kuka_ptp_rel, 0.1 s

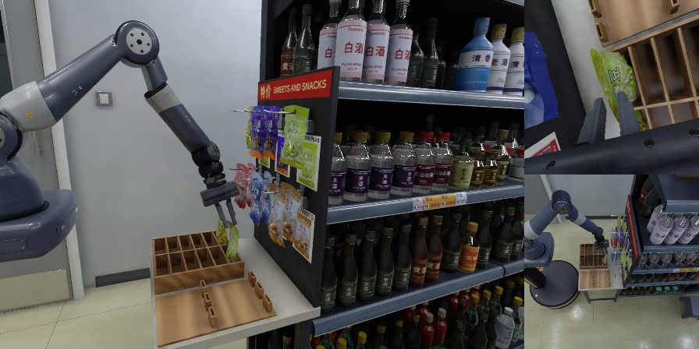R joints -11 59 84 -40 31 -44, 589 29 862, 27 -29 -92, -96 -1 -27, 18. Torso joints 583. Camera 370 -758 1203, 37 90 -22, 93 -37 3

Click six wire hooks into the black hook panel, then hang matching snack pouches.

PTP_REL {A1 0.32, A2 1.06, A3 -0.41, A4 0.06, A5 -0.30, A6 -0.27}
